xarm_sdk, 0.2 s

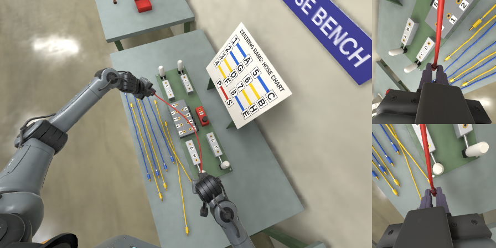R 253 -44 183, 10 4 -99, 39 -92 0, 14. L 616 330 202, 43 -17 -88, -79 39 -47, 14. Base. Camera 213 16 954, 35 11 -93, 29 -96 0
right.set_servo_cartesian([253.0, -44.3, 183.4, 180.0, -6.4, 23.0])
right.set_gripper_position(123)
left.set_servo_cartesian([616.2, 329.9, 201.6, -152.3, 2.0, -115.3])
left.set_gripper_position(123)
base.move(0.0, 0.0, 0.0)

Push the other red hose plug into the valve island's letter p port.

right.set_servo_cartesian([294.9, -35.0, 212.1, 180.4, -13.9, 21.0])
right.set_gripper_position(2)
left.set_servo_cartesian([629.1, 340.7, 228.5, -154.2, -4.6, -111.7])
left.set_gripper_position(2)
base.move(0.1, 0.1, 0.0)
